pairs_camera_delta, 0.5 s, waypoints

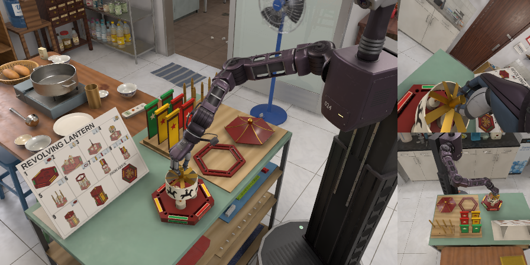R -63 132 1256, -5 80 60, -78 35 -52, 8, tips 13 28 105, 21 52 106, 5 45 105, -9 36 47, -18 35 43. Base. Camera 1049, 0 -78 -62

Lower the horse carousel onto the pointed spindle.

position x=-1 y=-5 z=+0 rotation rx=+1.6 ry=+0.6 rz=-0.7 grip=-8 thumb thumb_x=+4 thumb_y=+16 thumb_z=-5 index index_x=-3 index_y=-14 index_z=-5 middle middle_x=+0 middle_y=+0 middle_z=+0 ring ring_x=+0 ring_y=+0 ring_z=+0 little little_x=+1 little_y=-1 little_z=+1 | base forward=+0 left=+0 turn_left=+0.0
